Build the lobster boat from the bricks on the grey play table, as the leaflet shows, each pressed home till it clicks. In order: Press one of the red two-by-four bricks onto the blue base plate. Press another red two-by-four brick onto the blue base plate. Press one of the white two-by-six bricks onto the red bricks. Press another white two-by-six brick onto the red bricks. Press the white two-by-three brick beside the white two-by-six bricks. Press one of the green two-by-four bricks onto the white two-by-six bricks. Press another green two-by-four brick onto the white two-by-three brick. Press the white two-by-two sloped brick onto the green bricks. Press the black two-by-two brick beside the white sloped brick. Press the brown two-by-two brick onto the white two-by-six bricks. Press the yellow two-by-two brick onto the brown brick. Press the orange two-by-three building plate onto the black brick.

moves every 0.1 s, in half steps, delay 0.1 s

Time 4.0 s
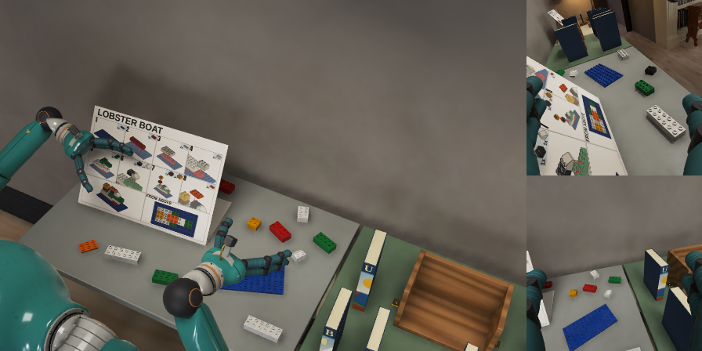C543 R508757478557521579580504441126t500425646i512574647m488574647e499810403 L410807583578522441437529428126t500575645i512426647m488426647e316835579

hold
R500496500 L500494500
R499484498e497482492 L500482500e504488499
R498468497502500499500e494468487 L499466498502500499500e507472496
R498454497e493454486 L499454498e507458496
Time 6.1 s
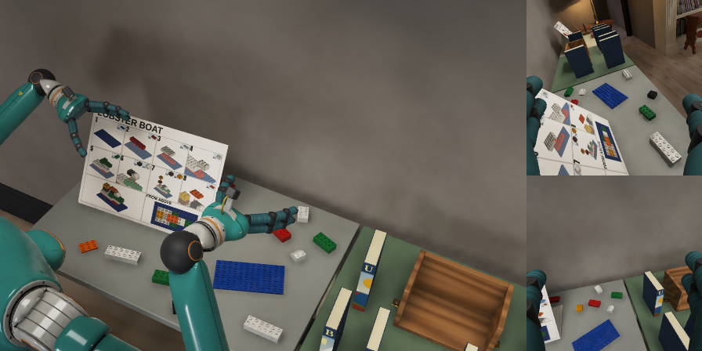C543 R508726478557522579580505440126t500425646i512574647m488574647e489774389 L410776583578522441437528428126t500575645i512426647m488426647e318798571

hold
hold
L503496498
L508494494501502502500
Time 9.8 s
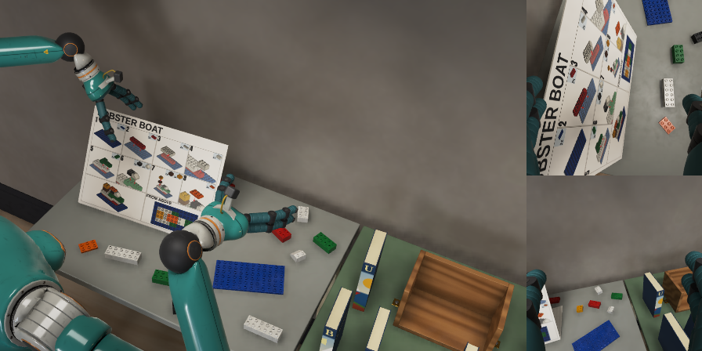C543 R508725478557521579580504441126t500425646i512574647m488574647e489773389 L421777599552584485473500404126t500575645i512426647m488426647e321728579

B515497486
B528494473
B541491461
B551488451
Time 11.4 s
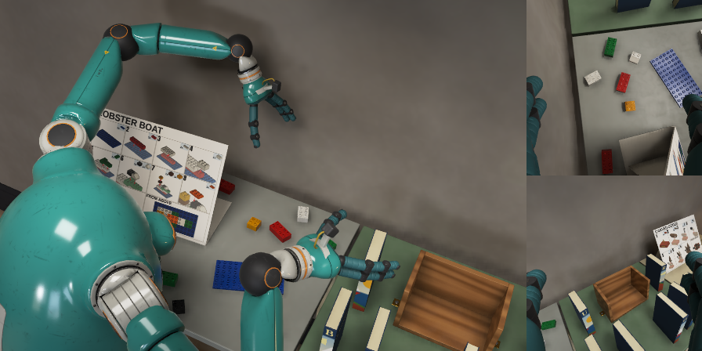C543 R556725451583521552552504415126t500425646i512574647m488574647e506773376 L521777596543584467439500421126t500575645i512426647m488426647e421727615

hold
hold
hold
hold
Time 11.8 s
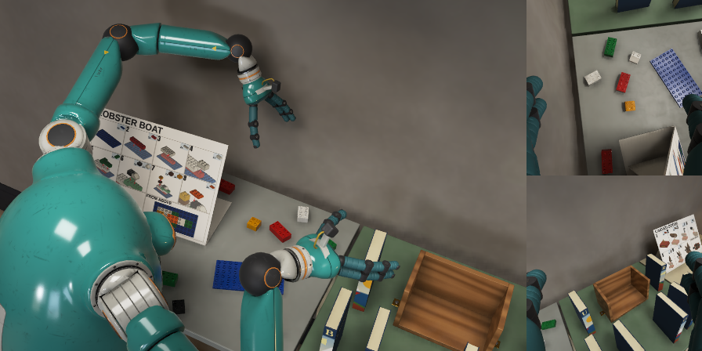C543 R556725451583521552552504415126t500425646i512574647m488574647e506773376 L521777596543584467439500421126t500575645i512426647m488426647e421728615

L499508503t500493500i500507500m500507500
L499518506501500502500t500488500i500512500m500512500
L498534511501498504500t500489500i500512500m500512500
L497546514501498504500t500491500i500511500m500511500
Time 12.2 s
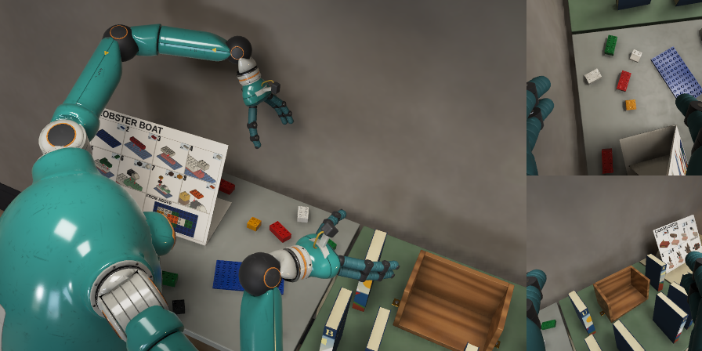C543 R556725451583521552552504415126t500425646i512574647m488574647e506773376 L521779596543584467439500421119t500569646i512433647m488433647e421728615

L497558517501498504500t500493500i500511500m500511500
L495560518502498506500t500494500i500511500m500511500
L493562519502496506500t500494500i500511500m500511500
L491564518502496506500t500494500i500511500m500511500
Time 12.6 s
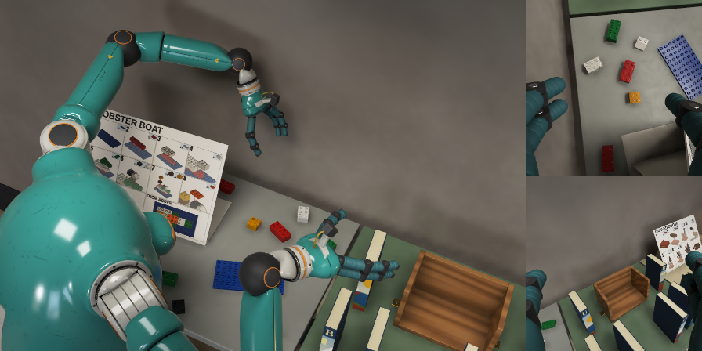C543 R556725451583521552552504415126t500425646i512574647m488574647e506773376 L519792600539586468441498419092t500557646i512448647m488448647e422733616

L488564518502496506500t500493500i500511500m500511500e502518503
L485562517502496506500t500492500i500511500m500511500e502516503
L481560518501496504500t500491500i500505500m500505500e496518505
L478562517502496503500t500491500i500505500m500505500
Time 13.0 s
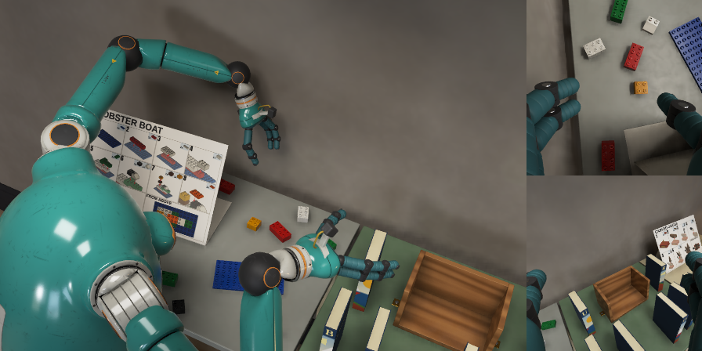C543 R556725451583521552552504415126t500425646i512574647m488574647e506773376 L517806604536588470443496418071t500549646i512461647m488461647e423737617

R500500500 L473558518502496503500t500491500i500504500m500504500
L471558517503496505500t500491500
L464552519t500497499i500504499m500504499
L462550518504498502500t500487498i500512498m500512498
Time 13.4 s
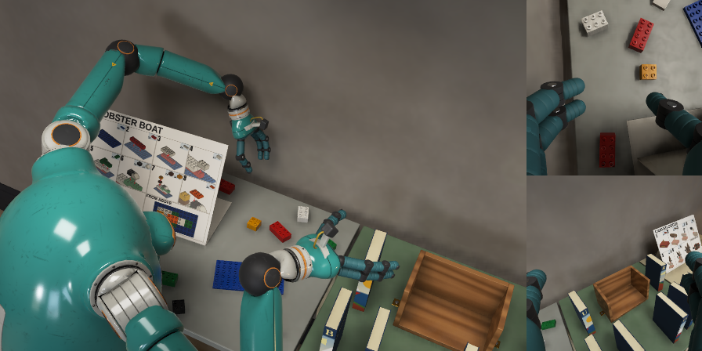C543 R556725451583521552552504415126t500425646i512574647m488574647e506773376 L511818608535590473446496416056t500538646i512465647m488465647e420741618

L457548519504498502500t500496499i500503499m500503499
L454544521503496501500t500499500i500498500m500498500
L455542523
L454540525503498501500i500496501m500496501e473504506
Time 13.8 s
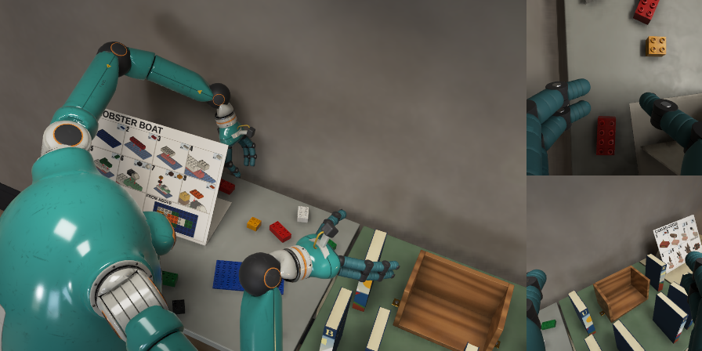C543 R556725451583521552552504415126t500425646i512574647m488574647e506773376 L502827612534591476447497415046t500533645i512470646m488470646e414744620

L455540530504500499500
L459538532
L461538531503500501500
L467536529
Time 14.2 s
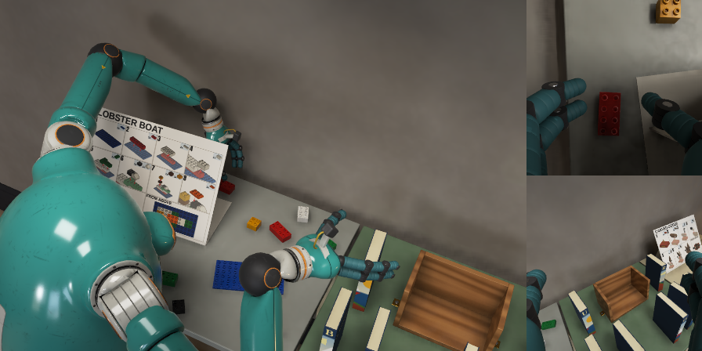C543 R556725451583521552552504415126t500425646i512574647m488574647e506773376 L492837619535591478448499415052t500535645i512466647m488466647e408746621

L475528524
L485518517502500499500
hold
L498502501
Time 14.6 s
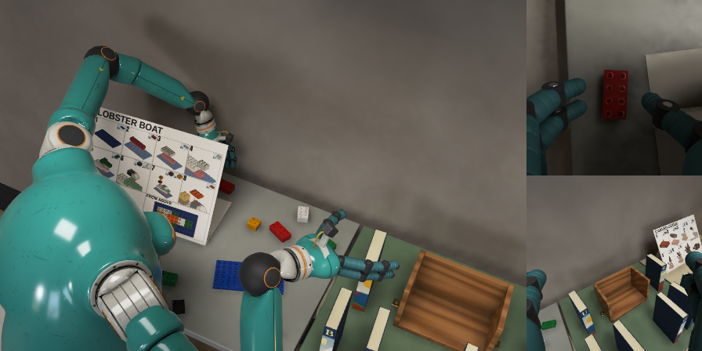C543 R556725451583521552552504415126t500425646i512574647m488574647e506773376 L487842624535591479448500415052t500535645i512466647m488466647e405749622

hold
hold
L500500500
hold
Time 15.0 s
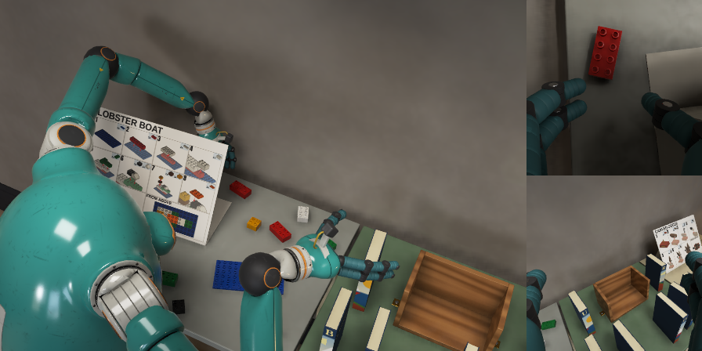C543 R556725451583521552552504415126t500425646i512574647m488574647e506773376 L487842623535591479448500415052t500535645i512466647m488466647e405749622

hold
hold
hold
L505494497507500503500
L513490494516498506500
